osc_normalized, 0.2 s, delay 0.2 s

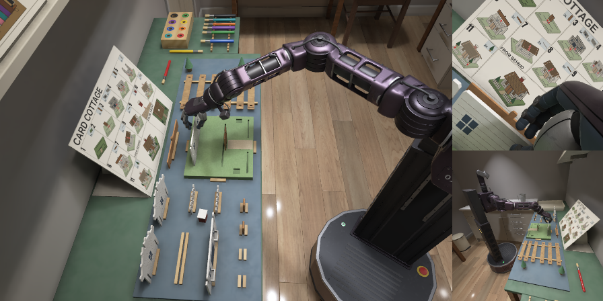R 294 -710 121, 9 -12 -99, 56 -81 14, 14, tips 13 26 104, 20 53 105, 5 52 105, -8 34 55, -18 33 49. Base. Camera 744 -189 877, -45 -40 -80, -61 79 -5

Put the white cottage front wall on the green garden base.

[0.170, 0.175, 0.046, 0.014, 0.005, 0.000, 0.64, 0.000, 0.000, 0.000, 0.000, 0.000, 0.000, 0.000, 0.000, 0.000, 0.000, 0.000, 0.000, 0.000, 0.000, 0.000, 0.000, 0.000, 0.000]
